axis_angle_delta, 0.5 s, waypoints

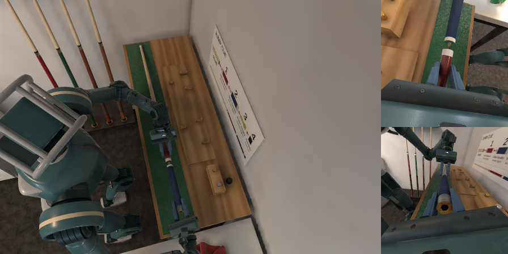R 394 -194 118, 0 99 -11, 94 4 34, 28. L 394 41 94, 0 -59 -81, -100 0 0, 24. Base. Camera 325 -412 1217, 16 44 -88, 97 -25 5

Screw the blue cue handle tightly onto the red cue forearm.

right position: 0.0 0.0 0.0; rotation: 0.07 -1.00 0.05 0.1; gripper: 0.0
left position: 0.0 -1.1 0.2; rotation: 0.73 -0.62 0.29 0.3; gripper: 0.1
base: 0.0 0.0 0.0
